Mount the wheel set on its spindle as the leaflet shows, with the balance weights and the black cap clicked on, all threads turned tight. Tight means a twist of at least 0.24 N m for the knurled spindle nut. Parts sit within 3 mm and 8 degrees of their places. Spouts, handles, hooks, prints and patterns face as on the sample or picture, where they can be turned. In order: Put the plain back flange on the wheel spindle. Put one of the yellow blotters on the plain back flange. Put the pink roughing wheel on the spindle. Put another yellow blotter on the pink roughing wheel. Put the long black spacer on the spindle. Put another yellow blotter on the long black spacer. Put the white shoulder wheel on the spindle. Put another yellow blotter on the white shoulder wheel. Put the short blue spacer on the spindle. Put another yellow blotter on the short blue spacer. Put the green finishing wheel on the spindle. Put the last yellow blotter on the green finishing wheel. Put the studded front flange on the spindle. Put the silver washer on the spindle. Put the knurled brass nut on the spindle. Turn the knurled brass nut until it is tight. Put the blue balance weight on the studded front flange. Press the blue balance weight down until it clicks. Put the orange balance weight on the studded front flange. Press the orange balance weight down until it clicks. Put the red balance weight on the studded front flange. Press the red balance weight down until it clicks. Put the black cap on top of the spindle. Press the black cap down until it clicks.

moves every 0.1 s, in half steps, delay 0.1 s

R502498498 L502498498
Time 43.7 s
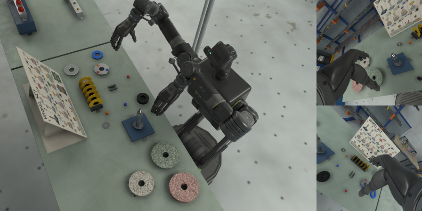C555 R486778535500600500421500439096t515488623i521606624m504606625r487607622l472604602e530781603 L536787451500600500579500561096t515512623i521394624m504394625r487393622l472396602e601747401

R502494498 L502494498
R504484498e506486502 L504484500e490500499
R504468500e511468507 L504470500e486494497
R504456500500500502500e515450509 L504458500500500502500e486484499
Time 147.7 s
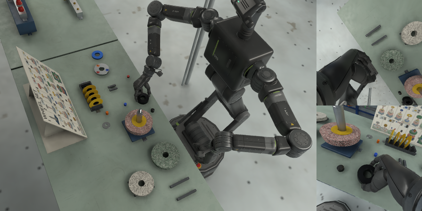C555 R514859509520591465412500452043t515508624i515587626m506543567r490540559l479539554e528781610 L577814406457565562468424557043t515482625i521424625m504424625r488423622l472421609e669759393

R500476500
R500454500m500500497l500501499
R498430496498500502500
R499414488m500501498r499501499l500501499
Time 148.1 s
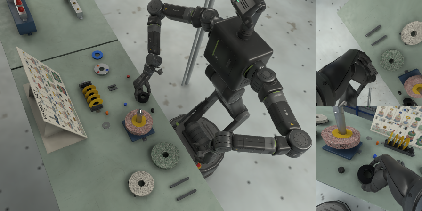C555 R514852509520591465412500452043t514508624i515587626m506544564r491541557l479540552e527778611 L577814406457565562468424557043t515482625i521424625m504424625r488423622l472421609e668759393

R497406468e481458482
R494404447e471458463
R494404431t503518499r500502499l500501499e466462449
R494402427e467460441
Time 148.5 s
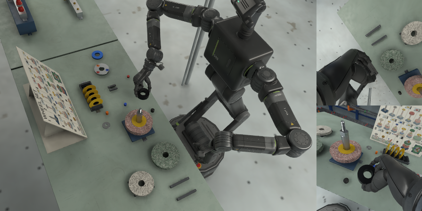C555 R513835500519591464412500452043t514508624i515587626m506544563r490542556l478541551e523770606 L577814406457565562468424557043t515482625i521424625m504424625r488423622l472421609e669760393

R494402427
R494404431
R492404431500500500500
R492410429
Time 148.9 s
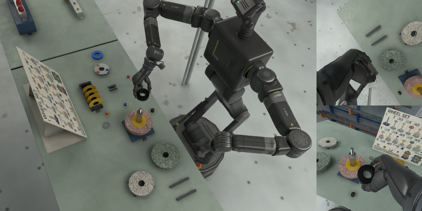C555 R512817486519591465412500452043t514508624i515587626m506544563r490543556l478542551e517762593 L577814405457565562468424557043t515482625i521424625m504424625r488423622l472421609e668760393

R492432425e482468426
R494456423e485474418
R492482425
R493498433
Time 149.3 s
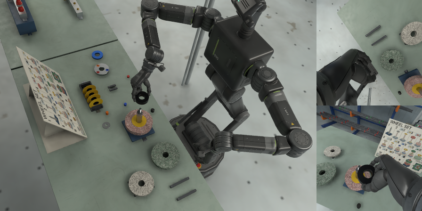C555 R510808470520592465412500452043t514508624i515587626m506544563r490543556l478542551e514757578 L577815405457565562468424557043t515482625i521424625m504424625r488423622l472421609e668760393

R494500447
R497502460
R498500480
hold
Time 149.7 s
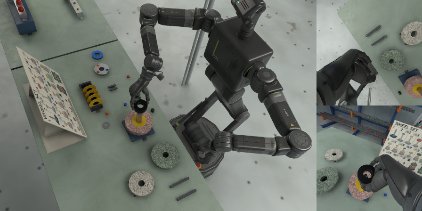C555 R509809461520592465413500452043t514508624i515587626m506544563r490543556l478542551e514759569 L577814405457565562468424557043t515482625i521424625m504424625r488423622l472421609e669760393

R500494504
hold
hold
hold
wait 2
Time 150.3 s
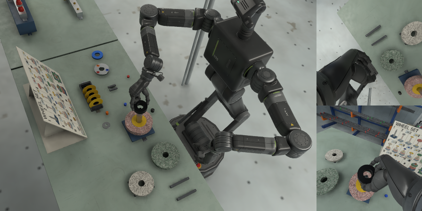C555 R509809461519592465412500452043t514508624i515587626m506544563r490543556l478542551e514759569 L577814405457565562468424557043t515482625i521424625m504424625r488423622l472421609e669760393

hold
R502500506496500498500
R501510508494500498500
R501526508
R502536504
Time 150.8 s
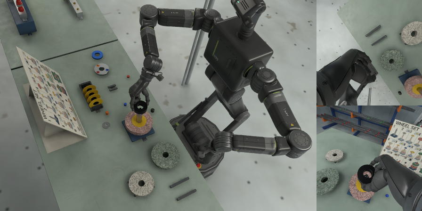C555 R509811461520590462412500452043t514508624i515587626m506544563r490543556l478542551e514761571 L577814405457565562468424557043t515482625i521424625m504424625r488423622l472421609e669760393

R502538502e500518496
R502532502e500514496 Le500494502
R502524502e502516500
R502520504498500500500e502514498
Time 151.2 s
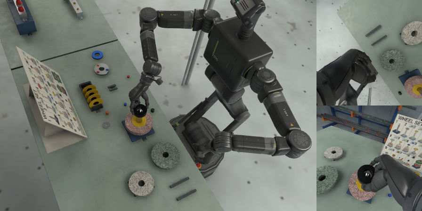C555 R509819461520590463412500452043t514508624i515587626m506544563r490543556l478542551e514765570 L577814405457565562468424557043t515482625i521424625m504424625r488423622l472421609e669759393

R502532504e502520496
R502548504e502526494
R502558504
R500564504
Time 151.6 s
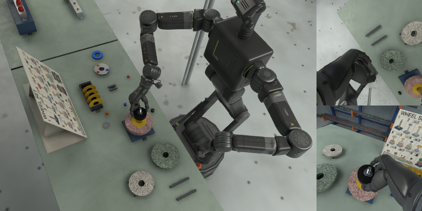C555 R509828461521590462412500452043t515508624i515587626m506544563r490543556l478542551e515770570 L577814405457565562468424557043t515482625i521424625m504424625r488423622l472421609e669759393

R500556504
R502546504
R502530504
R500518504
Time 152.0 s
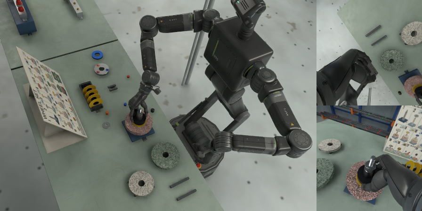C555 R509839461521590462412500452043t515508624i515587626m506544563r490543556l478542551e516777569 L577814405457565562468424557043t515482625i521424625m504424625r488423622l472421609e669759393

R500506504
hold
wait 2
R502500502t501509500i500491500
Rt500501500i499500500
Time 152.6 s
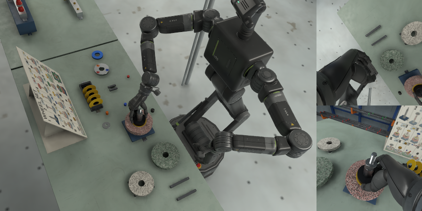C555 R509840461521590462412500452045t515507625i515589626m506544563r490543556l478542551e516777569 L577814406457565562468424557043t515482625i521424625m504424625r488423622l472421609e669759393

Rt500499500i500501500
Rt500499500i500501500
Rt500498500i500502500
Rt500497500i500502500
Rt500490500i500508500m500499504r500499504l500499503
Rm500500506
Rm500500506r500498507l501498506
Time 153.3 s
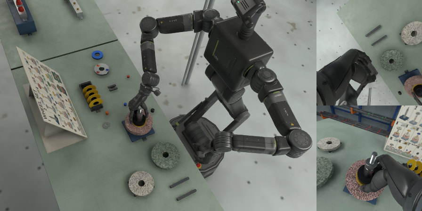C555 R509840461521590462412500452058t515498625i515597626m506544567r490542559l478541553e516778569 L577814405457565562468424557043t515482625i521424625m504424625r488423622l472421609e668759393

Rt500498500m500500506
R500492504m500499505r500501503l500500503
R498486506m500500504r500500502l500500502
R493474513m500500502r500500502e495476510
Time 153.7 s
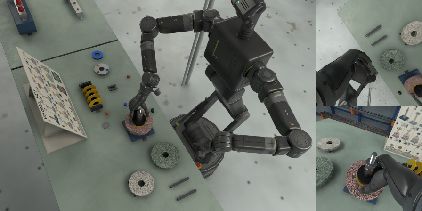C555 R509839461521590462412500452060t515495625i515598625m506543573r490542564l478540558e516777569 L577814405457565562468424557043t515482625i521424625m504424625r488423622l472421609e668759393

R488464525r500499502
R481454539l501500501
R476452550
R476454550
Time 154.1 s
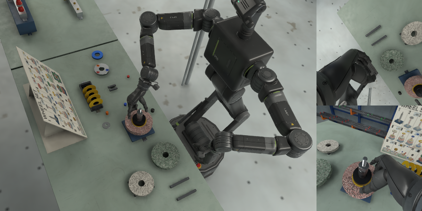C555 R506831468520590462412500452060t515496625i515598626m506543574r490541566l479539559e515771576 L577814405457565562468424557043t515482625i521424625m504424625r488423622l472421609e669759393

R481462541
R488474527
hold
hold
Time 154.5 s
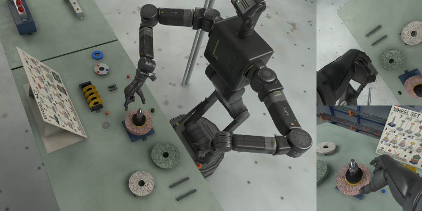C555 R503826473521590462412500452060t515496625i515598626m506543574r490541566l479539559e515767582 L577814406457565562468424557043t515482625i521424625m504424625r488423622l472421609e668759393

hold
hold
hold
Rt500499500i501501500m500500504
Rt500497500i504504500m499504522
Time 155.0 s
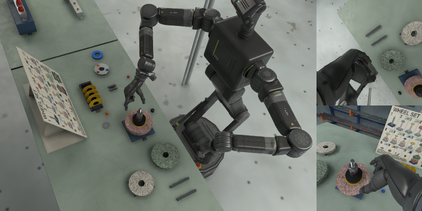C555 R503826473521590462412500452061t515495625i515598625m506543575r490541566l479539559e515767582 L577814405457565562468424557043t515482625i521424625m504424625r488423622l472421609e668759393

Rt500494499i507506499m498525542
Rt500494499i507506499m500549543
Rm501549527
Rm502535507
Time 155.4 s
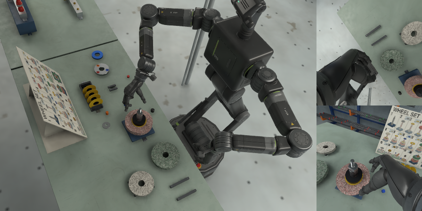C555 R503826473521590462412500452091t515489623i523604625m505587625r490541566l479539559e515767582 L577814405457565562468424557043t515482625i521424625m504424625r488423622l472421609e668759393

Rm501520500
hold
hold
R489498511500508500500t500506501i500498501m500497500
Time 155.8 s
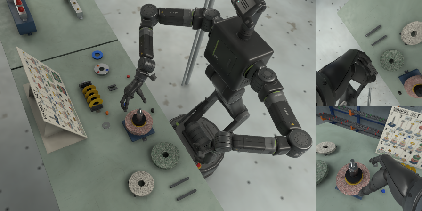C555 R503826473521590462412500452096t515488623i523605625m506606625r490541566l479539559e515767582 L577814405457565562468424557043t515482625i521424625m504424625r488423622l472421609e668759393

R478496520502518500500t500511501i500492501m500491500
R463496529502528500500t500515501i500488501m500487500e501498510
R457496535502534498500t500513500i501489500m500488500e501498510
R449496538502538498500t500512500i501490499m500488500e501500510
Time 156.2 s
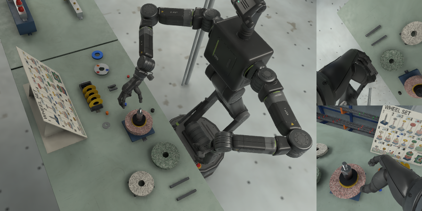C555 R496826477515591460406501467074t515504624i523592626m506593625r490541566l479539559e515767583 L577814405457565562468424557043t515482625i521424625m504424625r488423622l472421609e668759393

R449494538502540500500t500513500i500490499m500488500e500498502
R447496538502542500500t500515500i500489500m500488500
R447494540504542500500t500512500i500487500m500488500
R447496540504542498500t500509500i500488500m500488500
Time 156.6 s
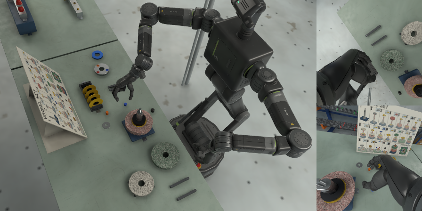C555 R485826485504591459400502494043t515520624i524578625m506578625r490541566l479539559e515767584 L577814405457565562468424557043t515482625i521424625m504424625r488423622l472421609e668759393

R447496538502540500500t500509500i500488500m500488500
R447496538502542500500t500503500i500494500m500495500
R447496538504542500500t500504499r500500499l500500499
R447494538504542498500t500501500i500498500m500498500r500499500l500500501e497494484
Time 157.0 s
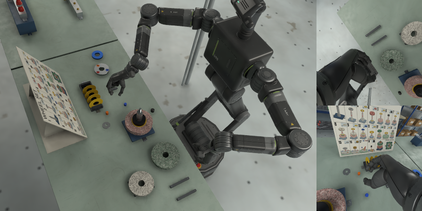C555 R474825492493592461403502522027t515527624i524568625m506569625r490541566l479539559e515768582 L577814406457565562468424557043t515482625i521424625m504424625r488423622l472421609e669759393

R447496538502542498500t500503500i500495500m500495500l500500501e496490478
R447494538502542500500t500503500r500500501e496492476
R447496538504540500500t500503499i500498499m500499499r500501500l500500499
R445494538504540500500t500501500i500499500m500499500l500499500
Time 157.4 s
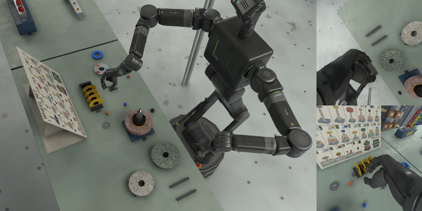C555 R463825499483593466413502549019t515530624i524563625m506564625r490540566l479539560e515767578 L577814405457565562468424557043t515482625i521424625m504424625r488423622l472421609e669759393

R445496538502542500500t500501500i500499500m500499500l500500499
R447496538502542500500t500505499i499497500m500496500r500500498l500500498
R447496536504540498500t499500500i500500501m500499500r500499500l501500500
R445494536504542498500i500501500m500501500l500500501
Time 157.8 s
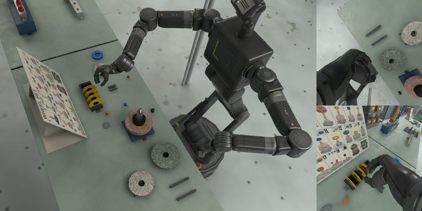C555 R451824506476594474430501571014t515533623i523562625m506562625r490540565l479539558e514768572 L577814406457565562468424557043t515482625i521424625m504424625r488423622l472421609e669759393

R447496536502542500500t500497501r500500501
R453512532502536500500
R460526527502530500500
R476538518502518500500
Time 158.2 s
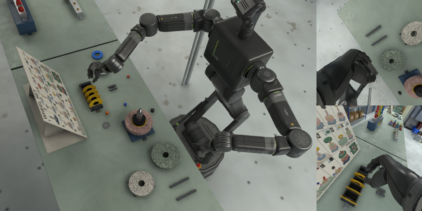C555 R441826512471594482450501586018t515530624i524563625m506564625r490540566l478539560e515769561 L577814405457565562468424557043t515482625i521424625m504424625r488423622l472421609e669759393

R491538509
R500524504
hold
hold
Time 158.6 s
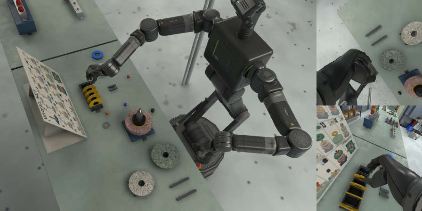C555 R440832513470594484453500588018t515530624i524563625m506564625r490540566l478539560e516772559 L577814406457565562468424557043t515482625i521424625m504424625r488423622l472421609e669759393

R502514502e501502492
R502530502500502502500
R502540502
R502538502
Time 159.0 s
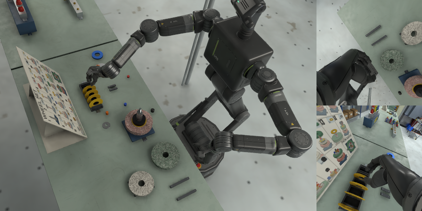C555 R440837513469594484453500588018t515530624i524563625m506564625r490540566l478539560e516774557 L577814405457565562468424557043t515482625i521424625m504424625r488423622l472421609e669759393

R502532504
R502526502
R502514502
hold
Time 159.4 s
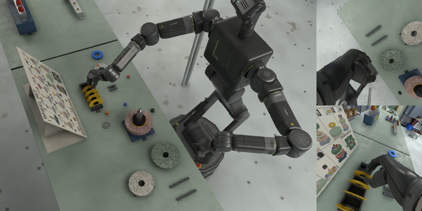C555 R440842513469594484453500588018t515530624i524563625m506564625r490540566l478539560e517777556 L577814406457565562468424557043t515482625i521424625m504424625r488423622l472421609e669759393

R500498504
hold
hold
hold
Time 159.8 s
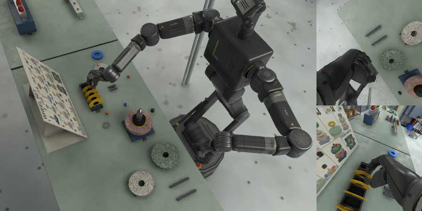C555 R440842513469594484453500588018t515530624i524563625m506564625r490540566l478539560e517777556 L577814405457565562468424557043t515482625i521424625m504424625r488423622l472421609e669759393

Rt500503500i500498500m500498500
Rt500506500i500496500m500496500
R502498502m500496500
Rt500505500i500496500m500496500
Rt500505500i500496500m500496500
Ri500496500m500496500
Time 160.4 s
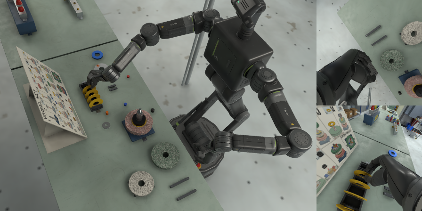C555 R440842513469594484453500588007t515537624i524558625m506559625r490540566l478539560e517777556 L577814405457565562468424557043t515482625i521424625m504424625r488423622l472421609e669759393

Rt500505500i500495500m500495500
Rt500505500i500495500m500495500
Rt500501500i500495500m500495500
Rt500505498i499499499m500499499
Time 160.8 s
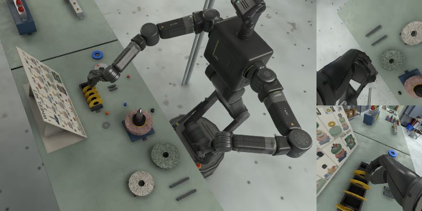C555 R440842513469594484453500588000t515540625i524554626m506554626r490540566l478539560e517777556 L577814405457565562468424557043t515482625i521424625m504424625r488423622l472421609e669759393

Rt501510496i499498498m500498498r500500498l501500498
Rt501512496r500500497
Ri499496499m500496498l501500497
Rt500509497r500500497
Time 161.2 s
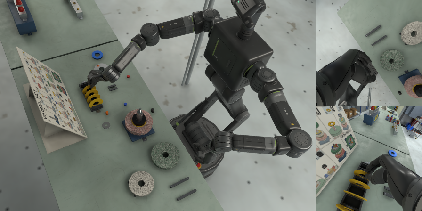C555 R440842513469594484453500588000t515542624i524555625m507555625r490540564l479539558e517777556 L577814405457565562468424557043t515482625i521424625m504424625r488423622l472421609e669759393

R502488502i499494498r500500497l501500497
R502470504i499495498r500500497
R505448506
R515434511t501509497r500500497l500500498
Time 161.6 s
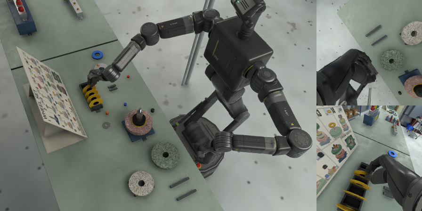C555 R440839513469594484453500588000t515541624i524554625m507554625r491540560l480539555e517775558 L577814405457565562468424557043t515482625i521424625m504424625r488423622l472421609e669759393

R527426516e486456547
R536422521
R543426520496498496500r499501498l500501499
R547436510491498491500
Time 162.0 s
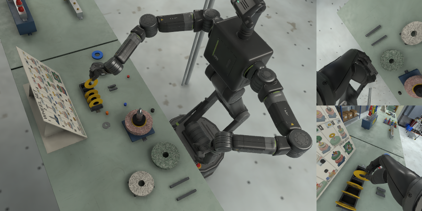C555 R446825516469594484453500588000t515541624i524554625m507554625r491540558l479539553e514767568 L577814406457565562468424557043t515482625i521424625m504424625r488423622l472421609e669759393

R548452496481496484500
R546470482476494478500r500502499l500501499
R544484476470492475500
R544490472470492473500
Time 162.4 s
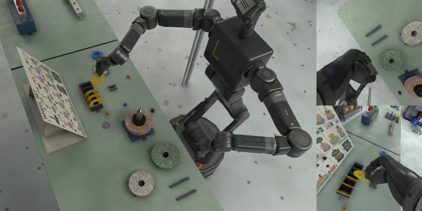C555 R455817514480594471451516586000t515541624i524554625m507554625r490542556l478541552e514765576 L577814406457565562468424557043t515482625i521424625m504424625r488423622l472421609e669759393

R544492472470492473500
R545490470470492473500
R544492472468492473500e502506520
R545490470468492473500e503506518
